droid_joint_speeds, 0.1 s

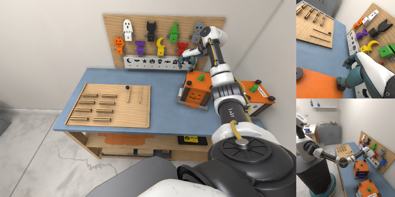R joints 46 51 63 68 -91 -48, 515 -552 185, 0 0 -100, 84 54 0, 38, tips 24 18 125, 24 71 126, 6 72 125, -10 40 66, -21 38 55. Torso joints 346. Base. Head -29 49. Camera 76 -42 642, 55 -31 -77, -48 -88 2

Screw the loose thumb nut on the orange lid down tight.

[0.37, -0.07, -0.55, -0.22, -0.03, -0.36, 0.64, 0.000, 0.000, 0.000, 0.000, 0.000, 0.000, 0.000, 0.000, 0.000, 0.000, 0.000, 0.000, 0.000, 0.000, 0.000, 0.000, 0.000, 0.000, 0.00, 0.00, 0.00]
